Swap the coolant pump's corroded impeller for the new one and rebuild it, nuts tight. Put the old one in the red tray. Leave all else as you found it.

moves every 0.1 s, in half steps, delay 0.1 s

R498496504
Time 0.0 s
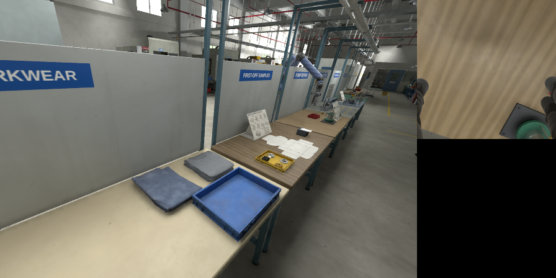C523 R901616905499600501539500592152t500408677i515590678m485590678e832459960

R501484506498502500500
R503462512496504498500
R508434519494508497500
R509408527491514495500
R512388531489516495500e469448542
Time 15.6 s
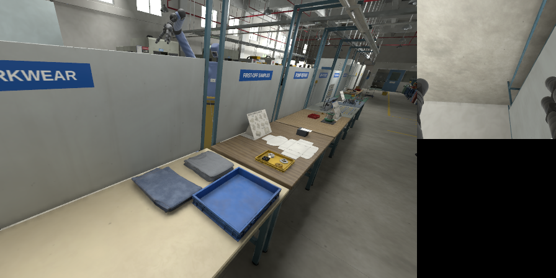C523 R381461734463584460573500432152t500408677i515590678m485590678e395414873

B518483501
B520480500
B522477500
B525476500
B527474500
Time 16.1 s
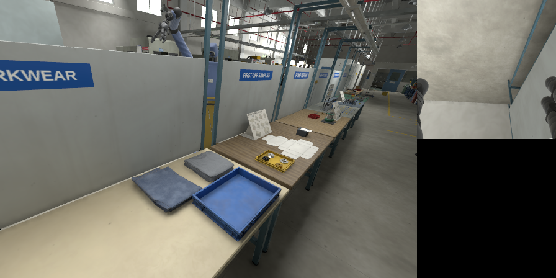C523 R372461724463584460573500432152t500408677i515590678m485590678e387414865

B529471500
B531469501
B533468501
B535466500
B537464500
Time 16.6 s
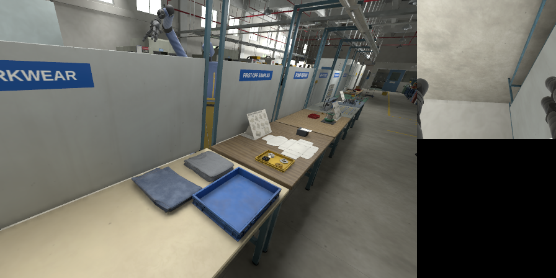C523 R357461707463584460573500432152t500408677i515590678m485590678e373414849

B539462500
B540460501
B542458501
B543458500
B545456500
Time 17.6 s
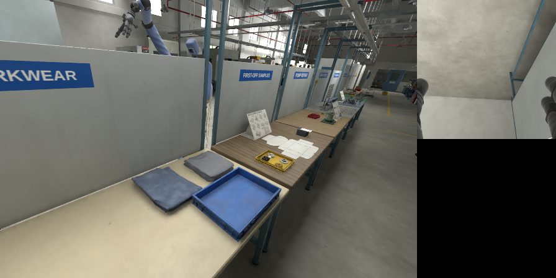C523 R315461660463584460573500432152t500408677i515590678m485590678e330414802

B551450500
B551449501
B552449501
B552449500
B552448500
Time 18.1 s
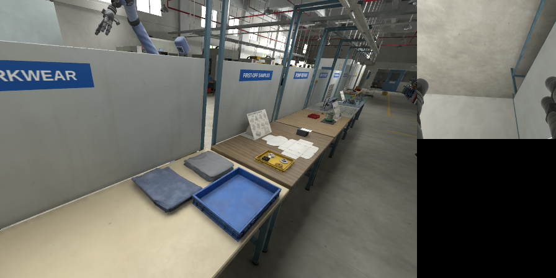C523 R287461629463584460573500432152t500408677i515590678m485590678e300414769

B552448501
B553448501
B553449500
B553449500
B552449500
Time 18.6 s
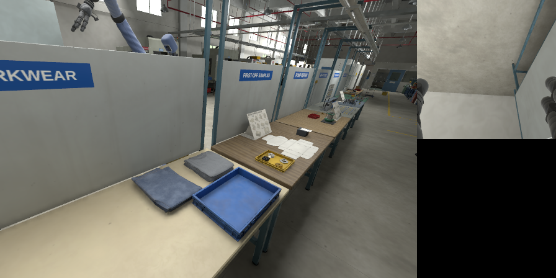C523 R261461600463584460573500432152t500408677i515590678m485590678e274414740

B552449501
B551449501
B550450500
B550451500
B549452500
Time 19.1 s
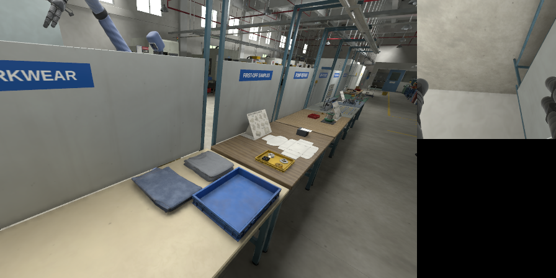C523 R238461575463584460574500432152t500408677i515590678m485590678e254414718

B548453501
B547454501
B546455500
B544456500
B543458500
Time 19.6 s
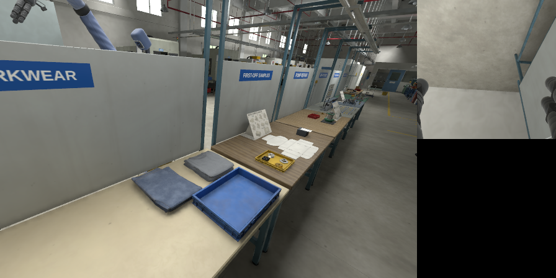C523 R216461549463584460574500432152t500408677i515590678m485590678e230414692

B541460501
B540461501
B538462500
B537464500
B535466500
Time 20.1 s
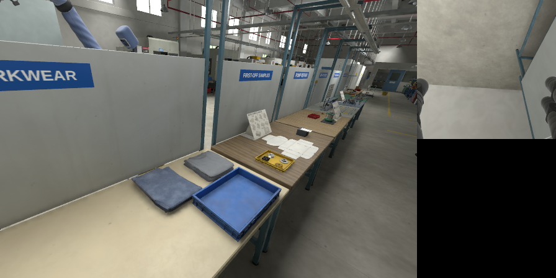C523 R196461527463584460574500432152t500408677i515590678m485590678e210414669

B533468500
B530470500
B528472500
B526474501
B525476501
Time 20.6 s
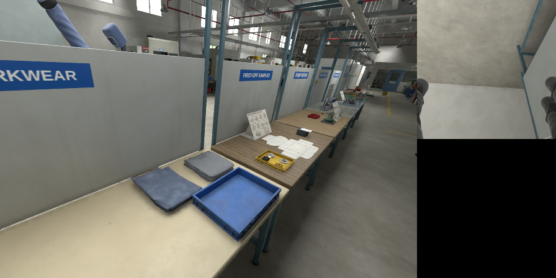C523 R180461509463584460574500433152t500408677i515590678m485590678e192414649

B523478500
B520480500
B517483500
B515485500
B513487500
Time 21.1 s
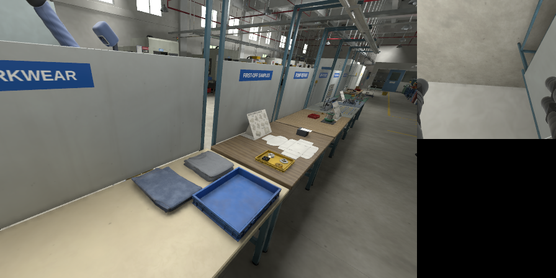C523 R171461499463584460574500433152t500408677i515590678m485590678e184414640

B510490500
B508493500
B505495500
B503497500
hold
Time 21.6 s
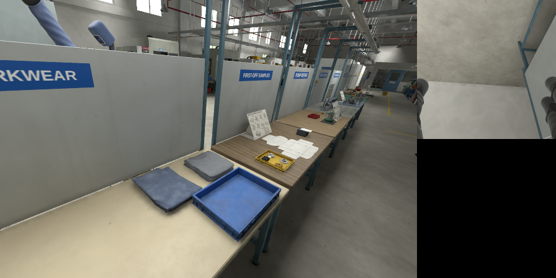C523 R167461494463584460574500433152t500408677i515590678m485590678e179414634

hold
hold
hold
hold
B501499500
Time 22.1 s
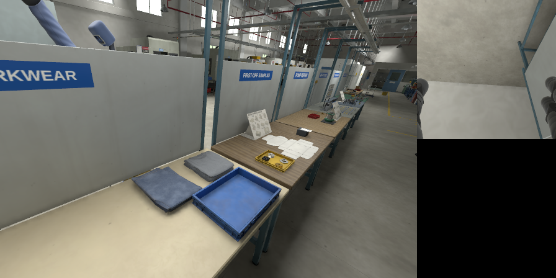C523 R167461494463584460574500433152t500408677i515590678m485590678e179414634

B503497500
B505495500
B508492500
B511489500
B513485500
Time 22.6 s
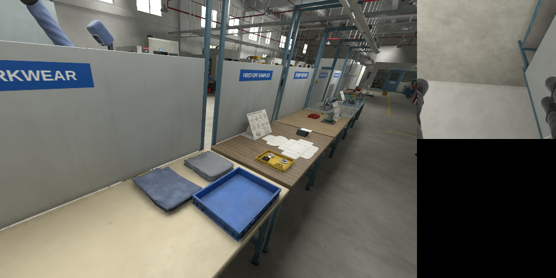C523 R165461492463584460574500433152t500408677i515590678m485590678e177414631

B516482500
B519480501
B522477501
B525474500
B527472500
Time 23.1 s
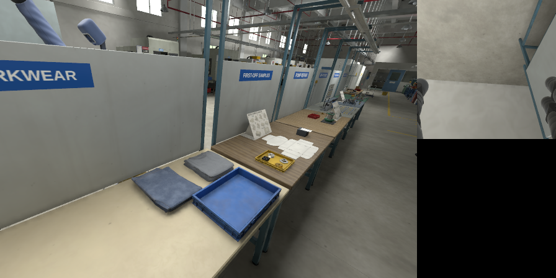C523 R153461480463584460574500433152t500408677i515590678m485590678e165414619

B529469501
B531467501
B534465500
B536462500
B537460501
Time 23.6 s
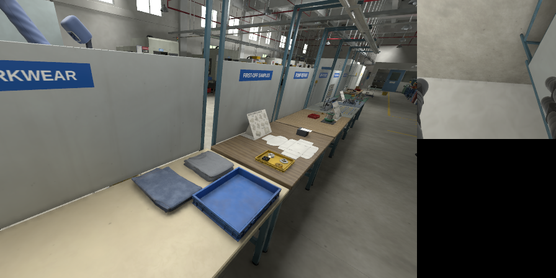C523 R137461462463584460574500433152t500408677i515590678m485590678e148414601

B539458501
B541457501
B543455501
B544454501
B545452501
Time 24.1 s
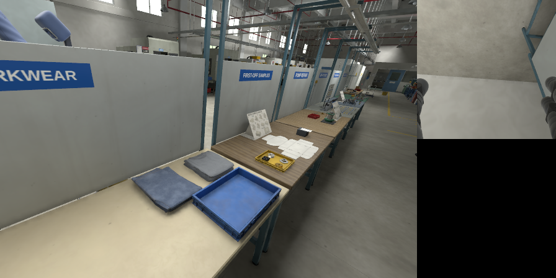C523 R116461439464584460574500433152t500408677i515590678m485590678e127414578

B546451501
B547450500
B547450500
B548449501
B549449501
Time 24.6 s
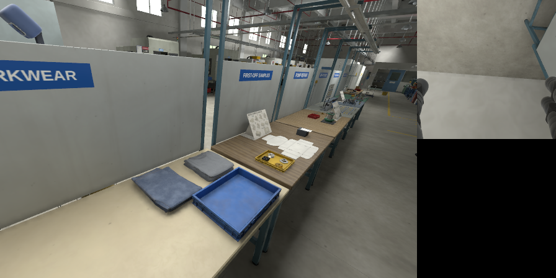C523 R093461415464584460574500433152t500408677i515590678m485590678e107414558

B549449501
B549449501
B548448501
B548448501
B548449501
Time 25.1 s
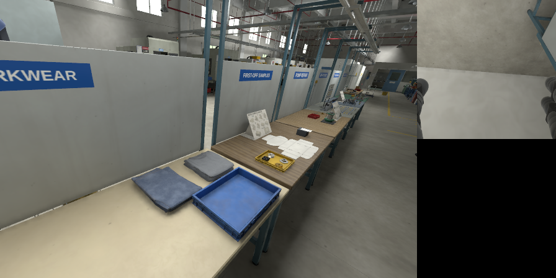C523 R069461387464584460575500433152t500408677i515590678m485590678e082414530

B547451501
B546451501
B545452501
B545453500
B543455500
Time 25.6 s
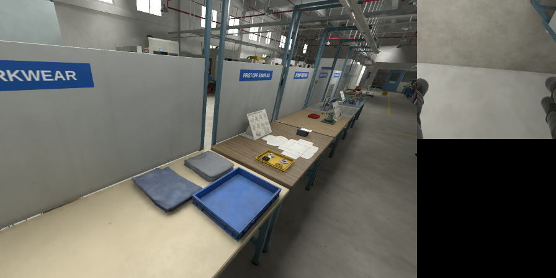C523 R045461361464584459575500434152t500408677i515590678m485590678e057414504

B542456501
B540458501
B538460501
B536461501
B534463500
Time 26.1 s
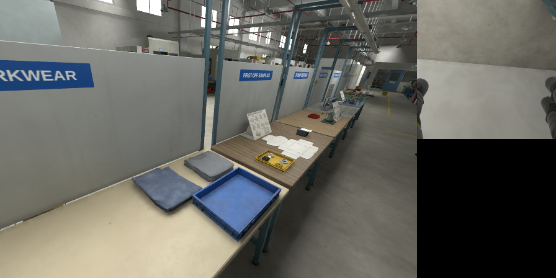C523 R024461339464584459575500434152t500408677i515590678m485590678e036414481

B532466500
B530469500
B528471501
B525473501
B523476500
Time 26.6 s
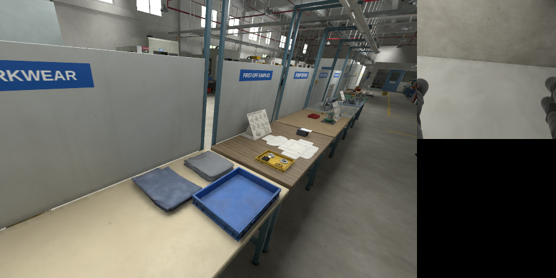C523 R009461321464584459575500434152t500408677i515590678m485590678e020414463

B520479500
B517482500
B515484501
B512487500
B509490500
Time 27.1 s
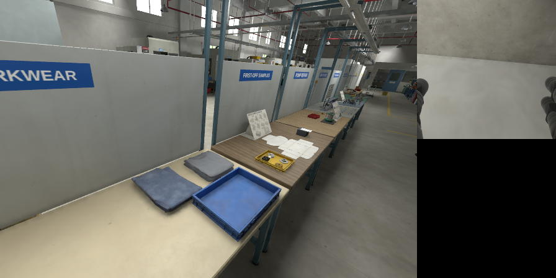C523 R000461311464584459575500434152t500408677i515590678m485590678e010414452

B506494500
B504497500
B502498500
B502497500
B505495500
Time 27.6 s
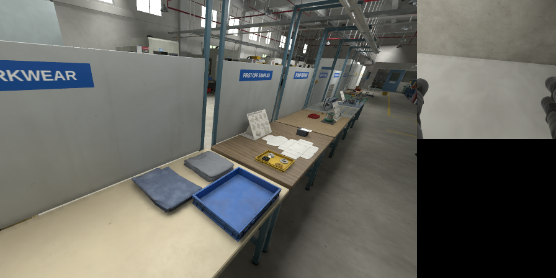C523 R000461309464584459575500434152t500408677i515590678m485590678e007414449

B508492500
B511488500
B514485501
B517483501
B520480500
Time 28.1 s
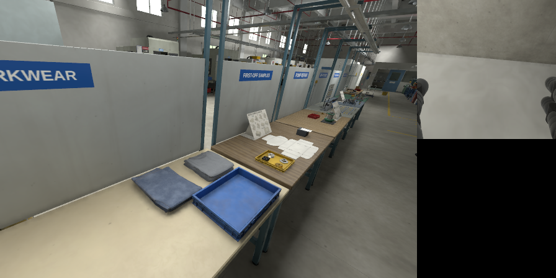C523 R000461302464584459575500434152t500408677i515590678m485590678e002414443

B523477500
B526474501
B528471501
B530469501
B533467501
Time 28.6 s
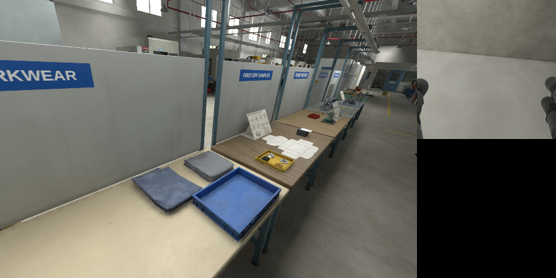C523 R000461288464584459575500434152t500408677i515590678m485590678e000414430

B535464501
B537462501
B539460501
B541458501
B542457501
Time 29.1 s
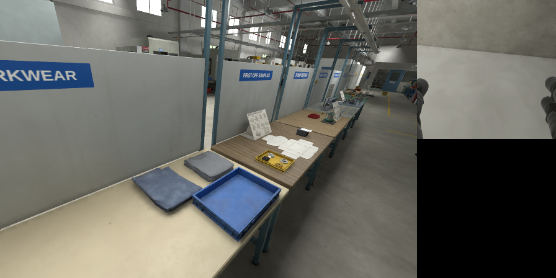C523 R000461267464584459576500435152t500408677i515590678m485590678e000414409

B544455501
B546453501
B547452501
B548452501
B548451501
